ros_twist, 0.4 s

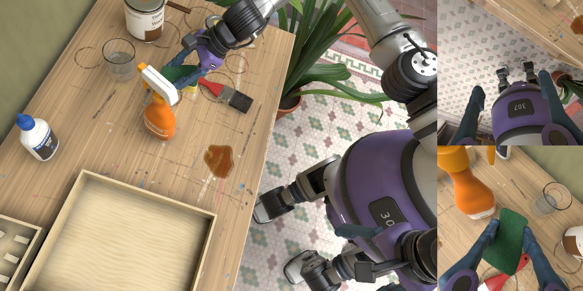R 461 -546 109, 62 -12 -78, -20 -98 -1, 41. L 376 -9 243, 0 0 -100, 0 -100 0, 100. Camera 694 -155 751, -34 -26 -91, -86 47 19

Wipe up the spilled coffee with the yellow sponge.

right_twist: {linear: {x: -0.081, y: 0.206, z: -0.072}, angular: {x: -0.01, y: 0.00, z: -0.59}}
right_gripper: {position: 0.039}
left_twist: {linear: {x: 0.000, y: 0.000, z: 0.000}, angular: {x: 0.00, y: 0.00, z: 0.00}}
left_gripper: {position: 0.100}
